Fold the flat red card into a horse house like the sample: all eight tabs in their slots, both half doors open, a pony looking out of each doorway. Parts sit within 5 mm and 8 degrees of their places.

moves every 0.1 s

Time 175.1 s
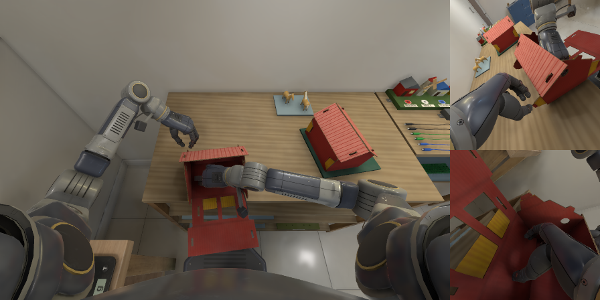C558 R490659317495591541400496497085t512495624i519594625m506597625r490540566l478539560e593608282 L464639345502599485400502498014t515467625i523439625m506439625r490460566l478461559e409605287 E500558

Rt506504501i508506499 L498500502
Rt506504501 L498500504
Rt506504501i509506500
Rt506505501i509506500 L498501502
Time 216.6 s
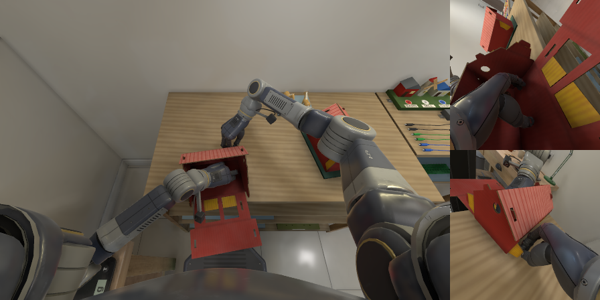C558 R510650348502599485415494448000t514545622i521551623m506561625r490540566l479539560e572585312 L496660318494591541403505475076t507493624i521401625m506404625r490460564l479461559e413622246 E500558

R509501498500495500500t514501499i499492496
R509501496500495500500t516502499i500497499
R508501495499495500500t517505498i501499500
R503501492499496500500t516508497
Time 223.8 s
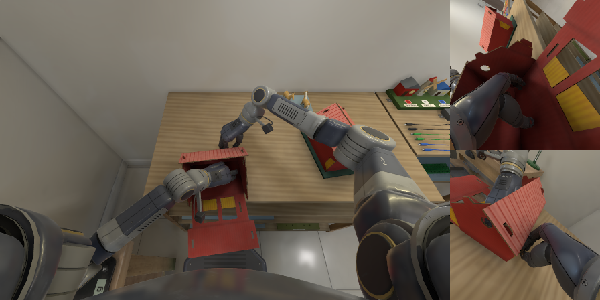C558 R508649344502599485404498471000t513543623i521552624m506561625r490540566l479539560e582588307 L496660319493591541403504475078t507495624i521399624m506404625r490460564l479461559e413622247 E500558

R500502498499496500500t511503500i500495498
R500502498499503499500t513504500i499493497e503498499
R501503498500500500500t514504499i499491496e502498500
R502502498500493501500t512503498i499491495
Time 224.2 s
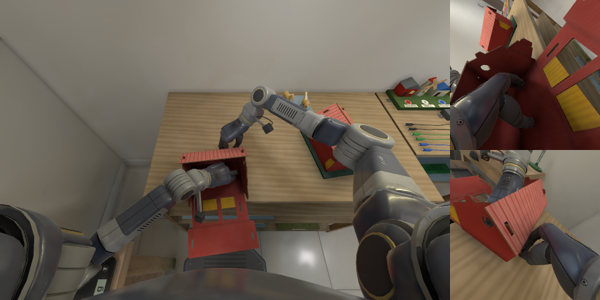C558 R508650344502599485405497469000t520542624i521550623m506561625r490540566l479539560e581587308 L496660319493591541403504475078t507495624i521399624m506404625r490460564l479461559e413622247 E500558

R502502498499490501500t502502499i499491495
R502501498499491501500t497502499i499491495
R501501497500498500500t495503499
R501501496501506499500i500492497
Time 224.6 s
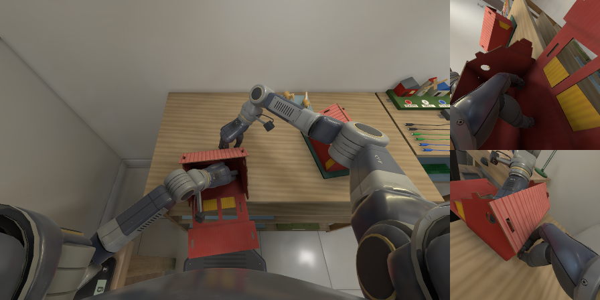C558 R508650343502599484407496464002t517538625i520548622m506561625r490540566l479539560e579587309 L496660318493591541403504475078t507495624i521399624m506404625r490460564l479461559e413622246 E500558

R501501496501511498500i501494498
R501501497500513498500i501495499
R501501497500513498500i501497499
R501501496501513498500i501498499e514500493
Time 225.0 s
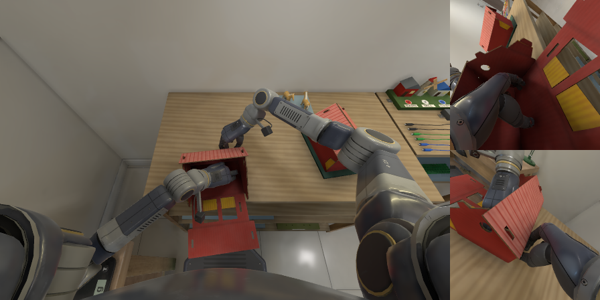C558 R508650343502599485401499483002t517538625i521548623m506561625r490540566l479539560e584589305 L496660318493591541403504475078t507495624i521399624m506404625r490460564l479461559e413622246 E500558

R501501496501513497500i501500499e514498494
R500501496500513497500i500501500e512500493
R500501495499515498500i498502500e513501492
R501501495500516498500e514499492
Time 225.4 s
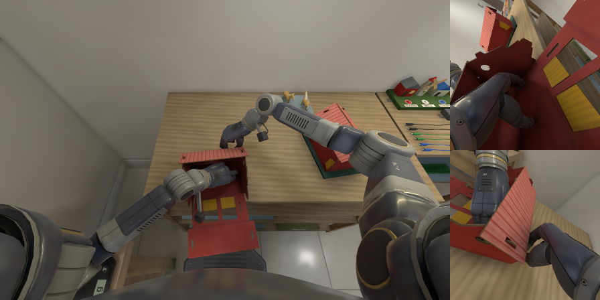C558 R508649343502599485400503505001t514540624i521551623m506561625r490540566l479539560e590588303 L496659318493591541403504475078t507495624i521399624m506404625r490460564l479461559e413622246 E500558

R502501498500508499500t502508497i498500500
R502501501499498500500t505509496i498498500
R502501503500494500500t508510495i500497499
R503501504500493501500t510508496i501496499
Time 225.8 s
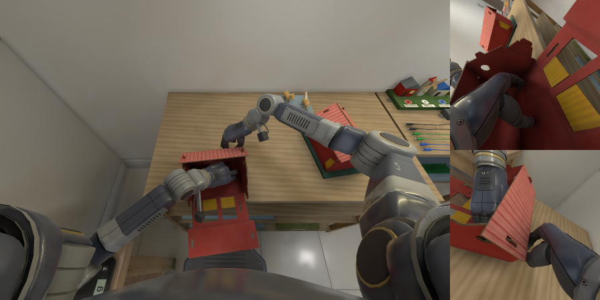C558 R509650343502599485400503503000t515544622i519554624m506561625r490540566l479539560e590588303 L496660319493591541403504475078t507495624i521399624m506404625r490460564l479461559e413622247 E500558

R504501502500494501500t510508497
R503500499500496501500t504503499
R503500496500498500500t500501501i500495498
R502501494t498499501
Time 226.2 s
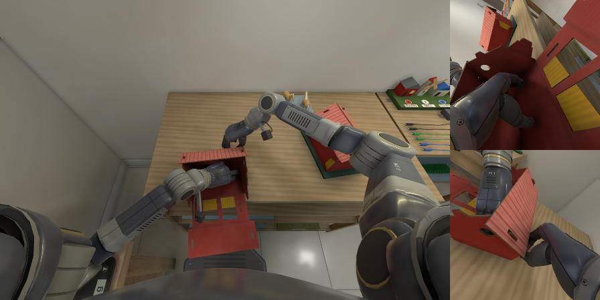C558 R511649343502599485400501498000t516544623i520556625m506561625r490540566l479539560e590588302 L496660318493591541403504475078t507495624i521399624m506404625r490460564l479461559e413622246 E500558

Rt498499501i500489495
Rt498498501i500484492
R501501495t500499501i500483492
Rt501501500i499484492
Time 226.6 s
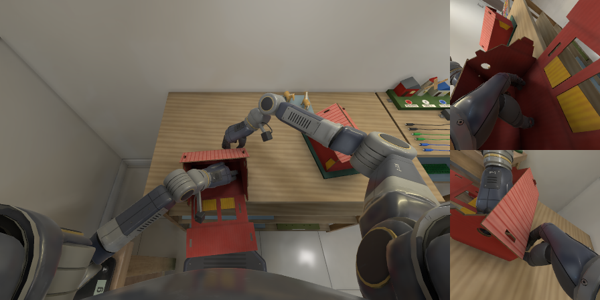C558 R511650342502599485400502498000t514540625i523550623m506561625r490540566l479539560e591588302 L496660318493591541403504475079t507495624i522397624m506404625r490460564l479461559e413622246 E500558

Ri497486493
Ri498486493
Ri498487494
Rt501503498i496490495
